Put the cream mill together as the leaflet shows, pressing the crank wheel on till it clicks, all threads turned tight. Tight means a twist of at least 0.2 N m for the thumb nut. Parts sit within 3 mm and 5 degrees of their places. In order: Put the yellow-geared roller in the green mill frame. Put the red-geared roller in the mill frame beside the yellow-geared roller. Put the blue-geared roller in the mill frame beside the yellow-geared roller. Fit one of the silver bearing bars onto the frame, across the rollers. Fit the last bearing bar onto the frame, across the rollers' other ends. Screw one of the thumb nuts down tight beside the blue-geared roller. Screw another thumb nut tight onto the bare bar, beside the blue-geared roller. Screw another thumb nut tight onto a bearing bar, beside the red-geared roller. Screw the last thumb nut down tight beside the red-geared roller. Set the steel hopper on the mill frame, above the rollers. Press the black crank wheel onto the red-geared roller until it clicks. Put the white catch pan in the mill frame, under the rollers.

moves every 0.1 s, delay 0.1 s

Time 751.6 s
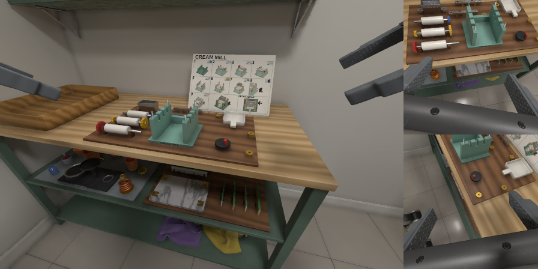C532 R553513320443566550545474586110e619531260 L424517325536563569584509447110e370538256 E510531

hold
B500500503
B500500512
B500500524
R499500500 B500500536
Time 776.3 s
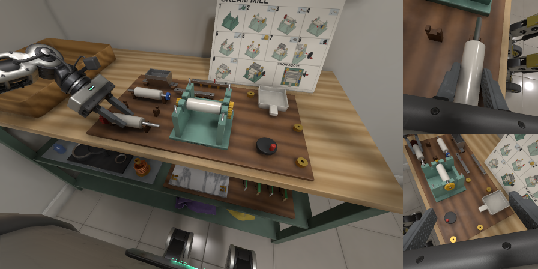C550 R560508319447566554551474582110e621526254 L441583336568572485478500402033e375534279 E514550

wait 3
L500495500
L501489500
L503478501499500500500
L507468502497500499500
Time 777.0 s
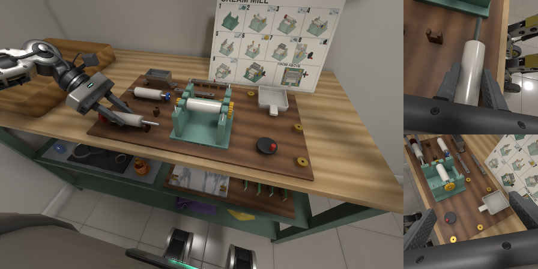C550 R560508319447566554551474582110e621526254 L442577337568572484478499402033e375533279 E514550

L515463503494500499500
L523461504492499499500
L531466505489499499500
L537473506486500500500e523501536
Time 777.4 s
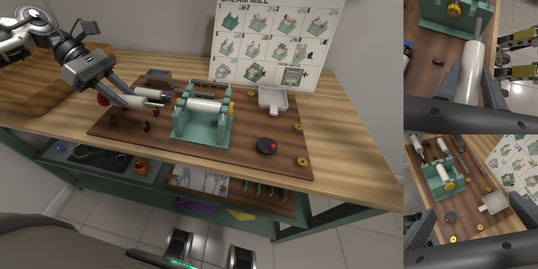C550 R560508319447566554551474582110e621526254 L451563338569569476479487403033e380534288 E514550

L542480507483500501500
L544485507482500502500
L545488507482500502500
L544488508483500503500
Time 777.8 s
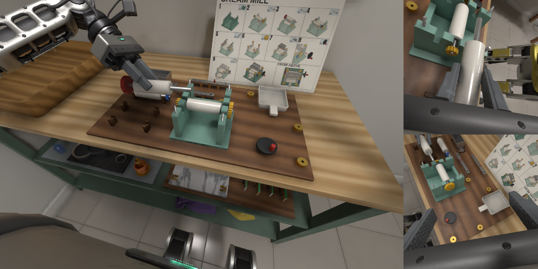C550 R560508319447566554551474582110e621526254 L471555342567561458479461410033e395535306 E514550

L542488507483500505500
L541490507483501506500
L540494507484502506500
L538499506485502506500
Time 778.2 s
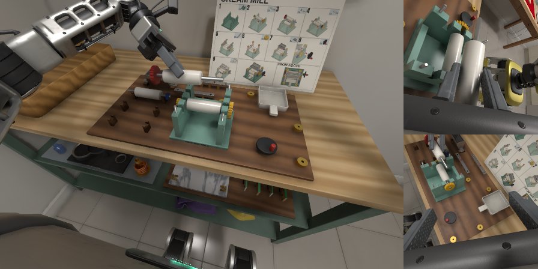C550 R560508319447566554551474582110e621526254 L491551346560552440482435426033e415534319 E514550

L531507505488501506500
L523514504491501505500
L513515503495501503500
L506512501498500501500
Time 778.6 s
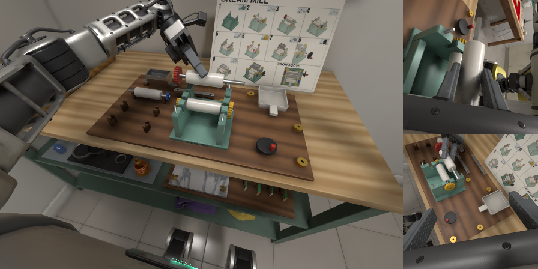C550 R560508319447566554551474582110e620526254 L500557347556548433486426434033e431536323 E514550

L502506500
L500502500500500500500
hold
hold
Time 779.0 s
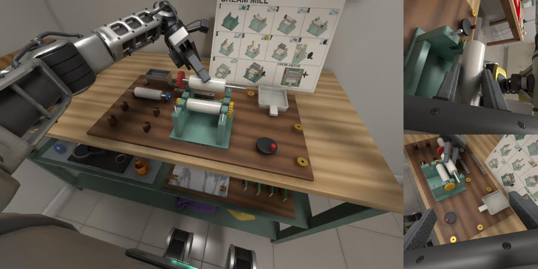C550 R560508319447566554551474582110e621526254 L500558347556548433486426435033e431537323 E514550

L500504500
L500509501499501499500
L500511501
L500510500
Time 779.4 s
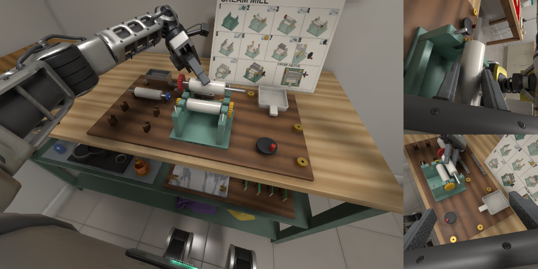C550 R560508319447566554551474582110e620526254 L500562348556547432485425435033e432538323 E514550

L500506499
L500502500
hold
hold
L500504500
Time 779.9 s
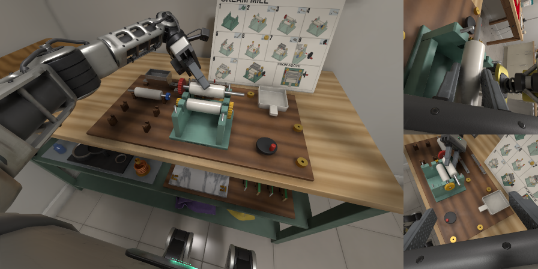C550 R560508319447566554551474582110e621526254 L500564348556547432485425435033e432539323 E514550

L500508500
L500512500
L500513500
L500513500
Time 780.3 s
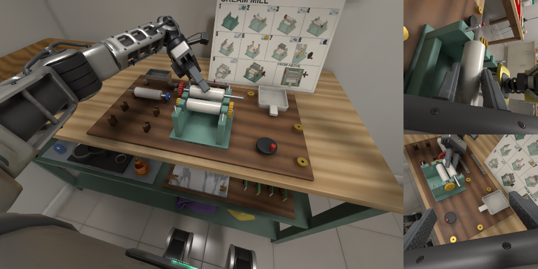C550 R560508319447566554551474582110e621526254 L500568348556548432485425435033e433541323 E514550

L500510500
L500505500
hold
hold
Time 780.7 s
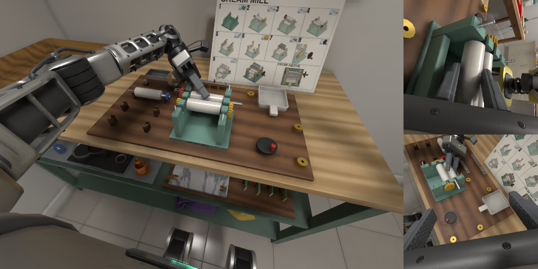C550 R560508319447566554551474582110e621526254 L500571348556547432485425435033e433543323 E514550

L500501500500500501510
hold
hold
hold
L499498502
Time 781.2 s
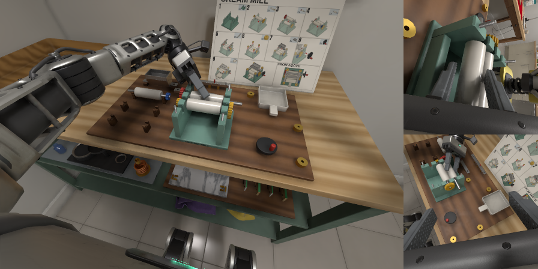C550 R560508319447566554551474582110e621526254 L500571347556548432485425435043e433543323 E514550

L499494506
L498485508
L497474508
L496464504
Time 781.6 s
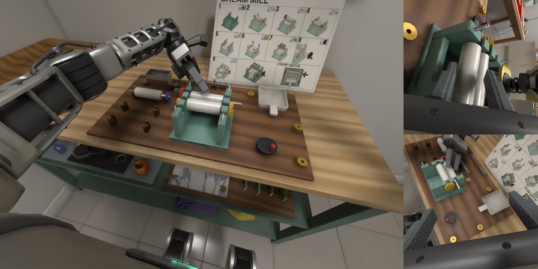C550 R560508319447566554551474582110e621526254 L499563351556548432485425435043e436539323 E514550

L496458498
L496461495e489480500
L497472495
L499484497
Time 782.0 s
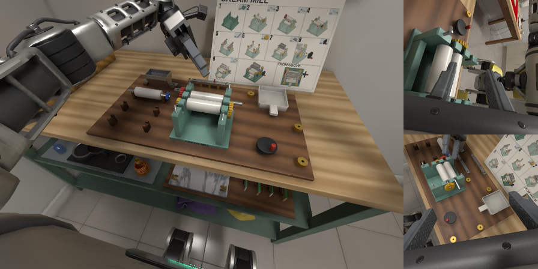C550 R560507319447566554551474582110e620526254 L498548349556548432485425435043e432530324 E514550

L500493499
hold
hold
B500500501
B500500511
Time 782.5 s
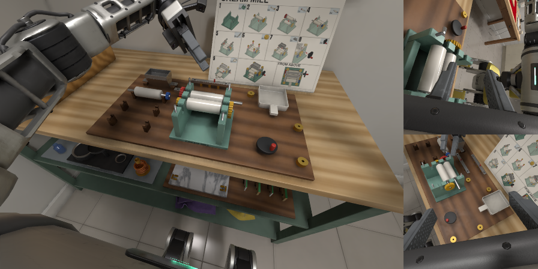C550 R560507319447566554551474582110e620526254 L498547349556548432485425435043e432530324 E514550

B500500528
B500500545
R498500501 L498501500 B500500554
B500500554
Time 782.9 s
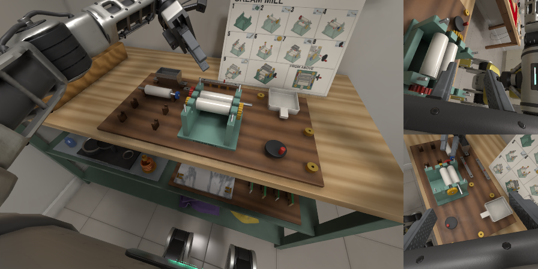C550 R559507319447566554551474582110e620526257 L497547349556548432485425435043e430530322 E514550

B500500545
B500500529
hold
R502500499 L502499500
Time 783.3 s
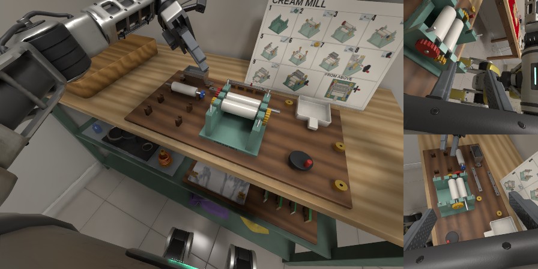C550 R559507319447566554551474582110e620526254 L497547349556548432485425435043e432530324 E514550

hold
hold
hold
L498504504505500497505
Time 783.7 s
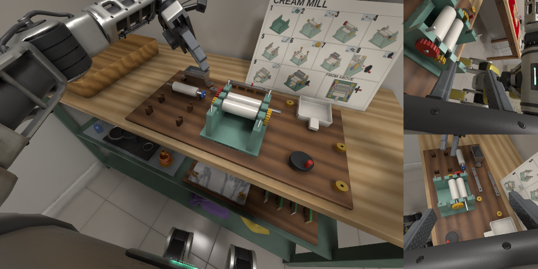C550 R560507319447566554551474582110e620526254 L498547349556548432485425435043e432530324 E514550

L495508509511500493500
L489514515519499488500
L486519521526499485500
L483522526532501484500
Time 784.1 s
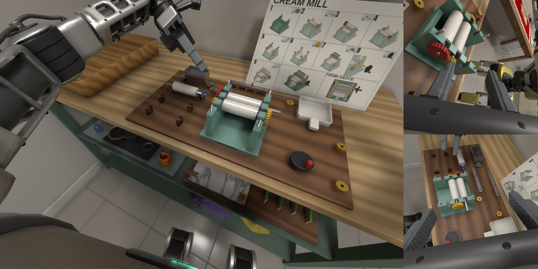C550 R560507319447566554551474582110e620526254 L493552355564555447476449417048e424533322 E514550

L482524528535502485500
L480525529537503488500
L479526529538504493500
L479525528537504497500
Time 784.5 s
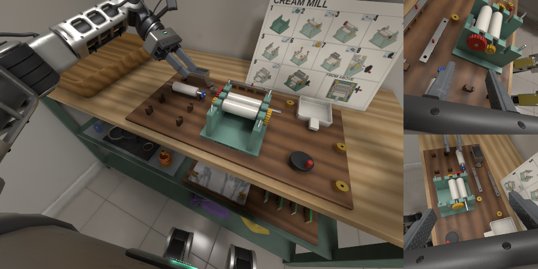C550 R560507319447566554551474582110e620526254 L486562366573564474468499405048e411538316 E514550

L481522526533504499500
L485516519525504500500
L491510512516503501500
L496505506508501501500
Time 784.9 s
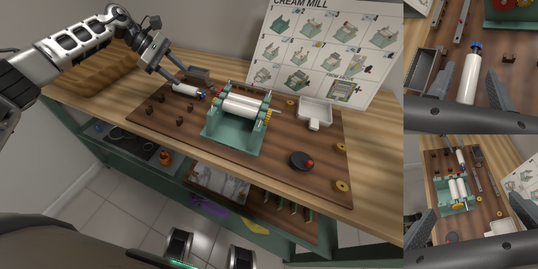C550 R560507319447566554551474582110e620526254 L478571376572569500462539416048e405541312 E514550

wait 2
L500500500
hold
L501504500
L503509500
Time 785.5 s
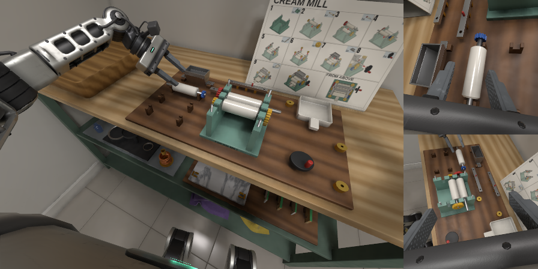C550 R560507319447566554551474582110e620526254 L477572377572569502462542418048e404541312 E514550

L505515500
L506519500
L506519500
L505516500499500500500e503502501
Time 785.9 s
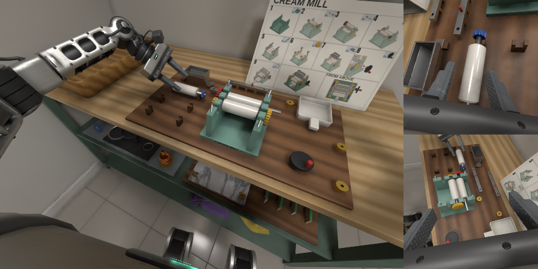C550 R560507319447566554551474582110e620526254 L479579377572570502462542418048e406544312 E514550

L503511500e502500501
L502505500
hold
L500501500
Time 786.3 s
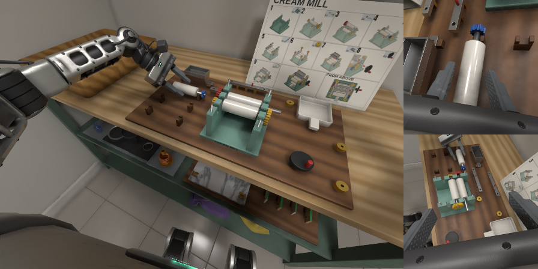C550 R560507319447566554551474582110e620526254 L481583377572569501461542418048e407545313 E514550

L500500500500500500460
L500500500500500500460
L500500500500500500460
L500500500500500500490
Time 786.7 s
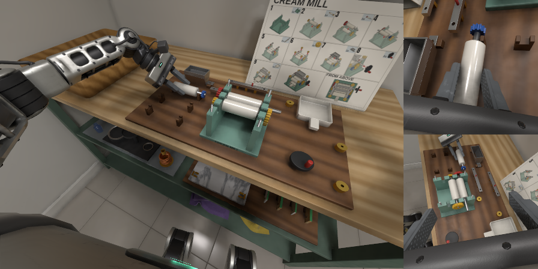C550 R560507319447566554551474582110e620526254 L481583377572569501461542418033e407545313 E514550

L500500500500500500490
L500500500500499500490
hold
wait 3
L499496500
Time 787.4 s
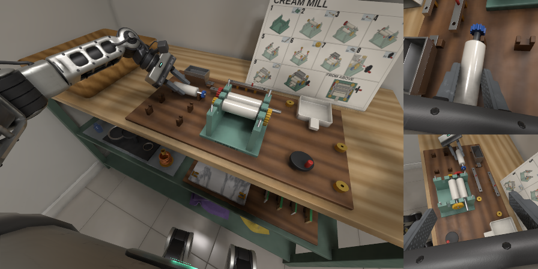C550 R560507319447566554551474582110e620526254 L481583377572570502462542417033e406545313 E514550

L500490500
L502480498501501499500
L505472494
L509465488502500498500
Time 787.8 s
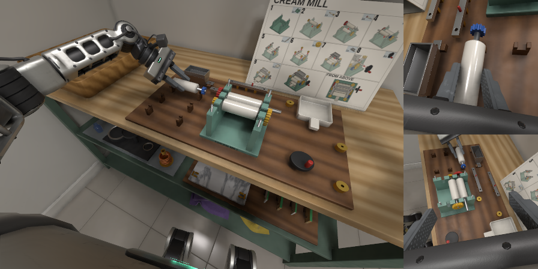C550 R560507319447566554551474582110e620526254 L482575376572569502462542418033e405542313 E514550

L513462482504500497500
L517462477505500496500
L521464473505501496500
L524470469506501496500
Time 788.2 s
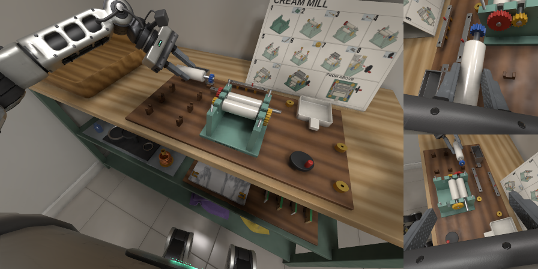C550 R560507319447566554551474582110e620526254 L489559366575566507464550421033e401538310 E514550

L525477465506500496500
L527483463507500496500
L528487462508500496500
L529491460508500496500
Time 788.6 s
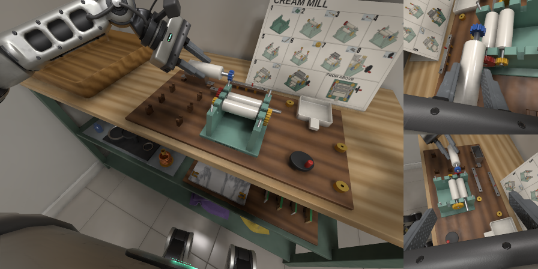C550 R560507319447566554551474582110e620526254 L503551348579560515467562428033e398536308 E514550

L529493460508500496500
L529497462508501496500
L526502465508500496500e509499506
L520510472506500497500
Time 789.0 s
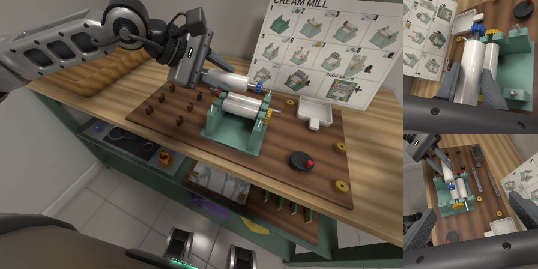C550 R560507319447566554551474582110e620526254 L514550334581554522470571436033e400535310 E514550

L514516480504500498500
L508517488502500499500
L503512495
L501506499
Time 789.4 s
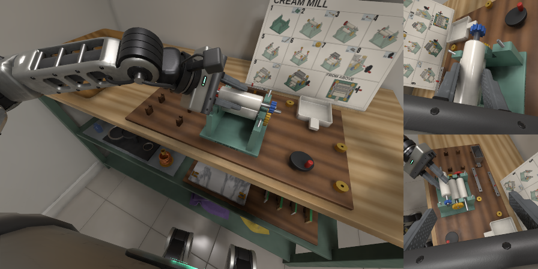C550 R560507319447566554551474582110e620526254 L519557328582552524472574439033e402539311 E514550

hold
hold
hold
L499503500501500500500
L499507500501499500500
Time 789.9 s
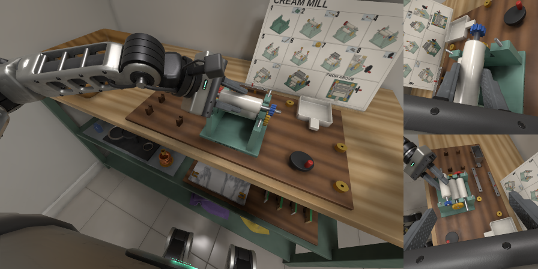C550 R560507319447566554551474582110e620526254 L519558328582552524471574439033e402540311 E514550

L499510500
L500511499
L500510499
L500507500
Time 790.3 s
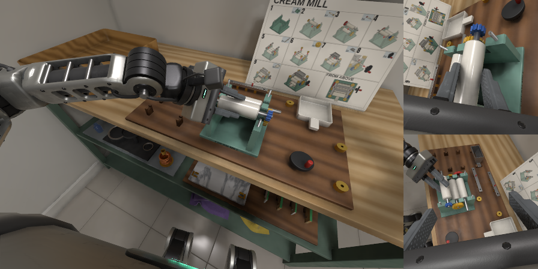C550 R560507319447566554551474582110e620526254 L519563328582552525472574439033e402543310 E514550

L500504500
hold
hold
hold
L499506500
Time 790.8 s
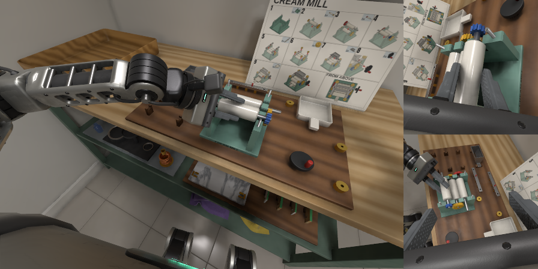C550 R560507319447566554551474582110e620526254 L519564328582552525472574439033e402543310 E514550

L499512500
L500515500
L500513500
L500508500
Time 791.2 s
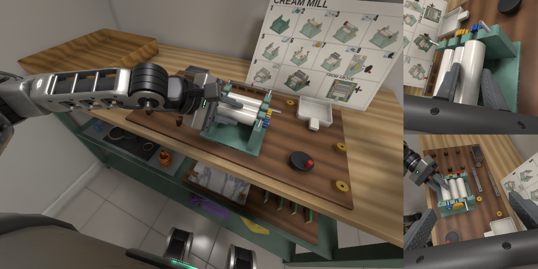C550 R560507319447566554551474582110e620526254 L519570328582552525472574439033e402547309 E514550

L500502500501500500500
hold
L500501500500500500500
hold
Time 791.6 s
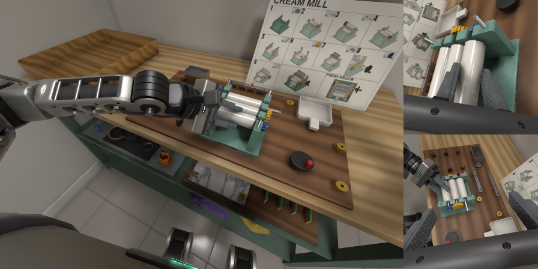C550 R560507319447566554551474582110e620526254 L519571328582551525472575440033e402547309 E514550

L500501500500500500510
hold
hold
hold
hold
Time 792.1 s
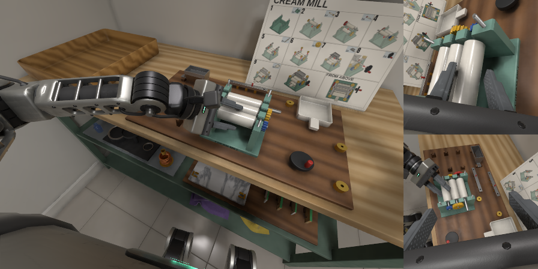C550 R560507319447566554551474582110e620526254 L519571328582551525472575440043e402547309 E514550

L496497499
L492493498
L489485496e489485496
L487478494e488481495
L488468494
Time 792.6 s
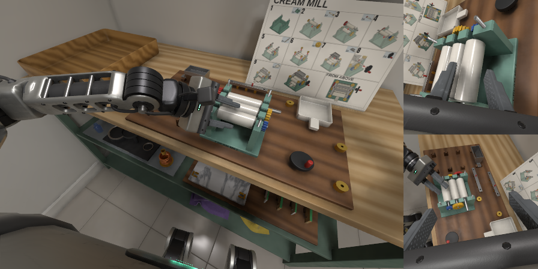C550 R560507319447566554551474582110e620526254 L515566326582551525472575440043e397542307 E514550

L490461493
L493459493
L495462494
L497472496
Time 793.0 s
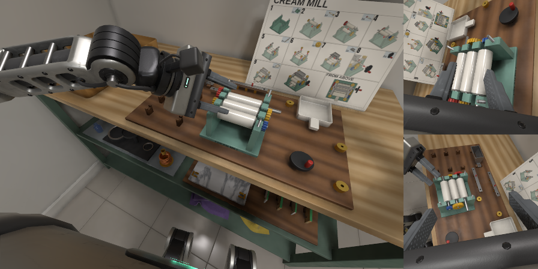C550 R560507319447566554551474582110e620526254 L511547323582551525472575440043e395533306 E514550

L498483498
L499491499
hold
hold
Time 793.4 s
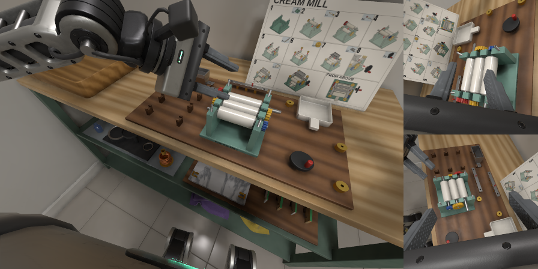C550 R560507319447566554551474582110e620526254 L510542322582551525472575440043e395531306 E514550

hold
B500500496
B500500485
B500500469
R501500499 L501500500 B500500454
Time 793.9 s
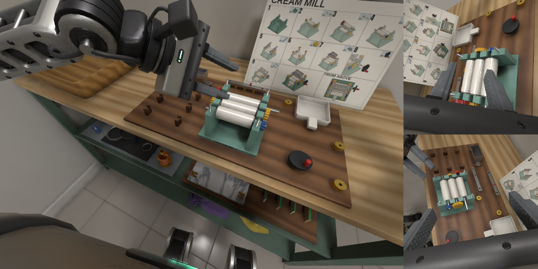C550 R560507319447566554551474582110e621526252 L510542322582551525472575440043e396531308 E514550

B500500443
R501500499 L501500500 B500500436
R501500500 B500500433
B500500434
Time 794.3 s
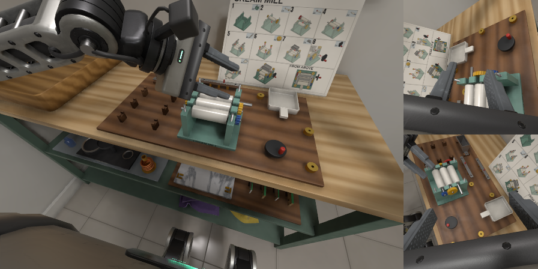C550 R560507319447566554551474582110e621526251 L510542322582551525472575440043e397531309 E514550

B500500439
B500500448
B500500461
R499500500 B500500476
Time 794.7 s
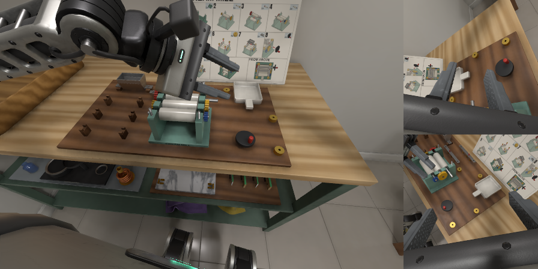C550 R560507319447566554551474582110e621526253 L510542322582551525472575440043e396531308 E514550

L499500500
R498500501
L499500500
hold
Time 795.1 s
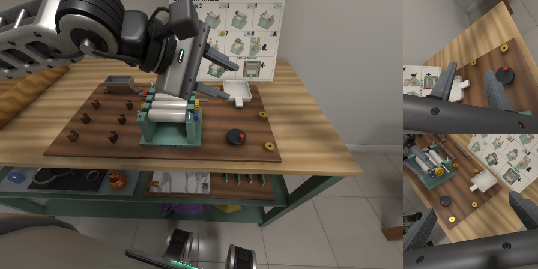C550 R559507319447566554551474582110e620526254 L510542322582551525472575440043e395531306 E514550

hold
L496501507498499500491
L491503515494498501500
L484506525490497502500
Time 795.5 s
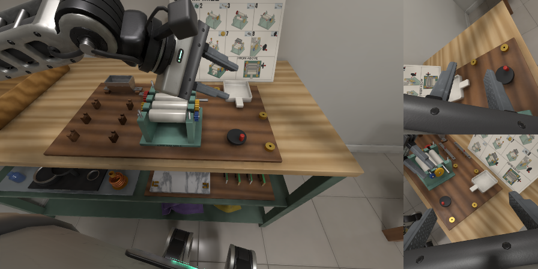C550 R559507319447566554551474582110e620526254 L509543324582552525473573438033e394531305 E514550

L478507535487496502500
L475508541485495502500
L473509543483495503500
L473511542483495503500
